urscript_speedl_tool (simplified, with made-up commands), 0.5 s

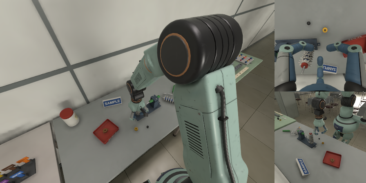R -3 613 381, 1 100 0, -100 1 -5, 37, tips 0 -27 132, 23 13 132, -22 13 132. Base. Camera 755, 0 73 69, 100 0 0

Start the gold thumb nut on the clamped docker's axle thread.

speedl(in_tool([0.056, 0.012, 0.203, -0.01, 0.00, -0.56]), a=5)
rq_move(189)
set_thumb([0.000, 0.000, 0.000])
set_index([0.000, 0.000, 0.000])
set_middle([0.000, 0.000, 0.000])
set_base([0.000, 0.000, 0.000])
